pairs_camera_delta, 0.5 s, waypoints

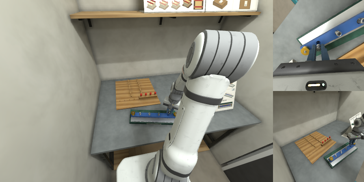R 239 152 717, 0 75 67, -89 -30 33, 14. Base. Camera 692, 0 -74 -67

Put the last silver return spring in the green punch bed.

position x=-2 y=+11 z=+5 rotation rx=+0.0 ry=+0.1 rz=+0.1 grip=-10 | base forward=+0 left=+0 turn_left=+0.0
